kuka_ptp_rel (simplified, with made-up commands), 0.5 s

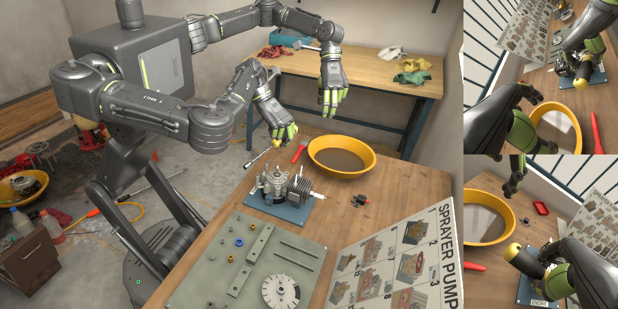R joints 80 -8 -90 96 45 -108 114, 408 123 969, 2 4 -100, 96 -28 1, 18, tips 15 30 124, 23 65 124, 6 62 125, -10 43 56, -22 42 51. L joints 106 66 -108 96 119 -55 -40, 492 274 1030, 0 -1 -100, -49 87 -1, 77, tips 15 -1 124, 24 -92 125, 6 -93 125, -10 -41 66, -21 -39 60. Torso joints 451. Base. Camera 650 -598 1476, -40 70 -60, 88 48 -2

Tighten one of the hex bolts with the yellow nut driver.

R: PTP_REL {A1 -0.03, A2 0.70, A3 0.10, A4 0.74, A5 -0.01, A6 0.07, A7 0.07}
R: GRIP(3.5)
L: PTP_REL {A1 0.19, A2 -0.45, A3 -0.09, A4 0.21, A5 -0.38, A6 0.14, A7 0.76}
L: GRIP(76.5)
SET_base({forward 0.3, left 0.0, turn_left -0.10})
